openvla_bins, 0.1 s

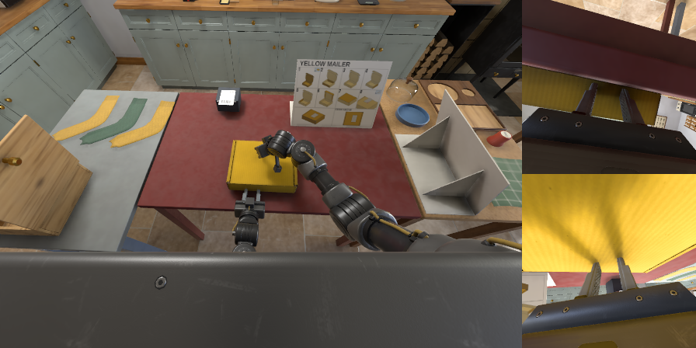R 10 -108 841, -28 -5 96, -88 42 -24, 30. L -37 77 805, 4 -59 81, -100 -5 2, 41. Base. Head 0 60. Camera 755, 0 -50 -87

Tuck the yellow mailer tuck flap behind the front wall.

128 128 128 128 128 128 70 128 127 129 128 128 128 94 128 128 128 128 128
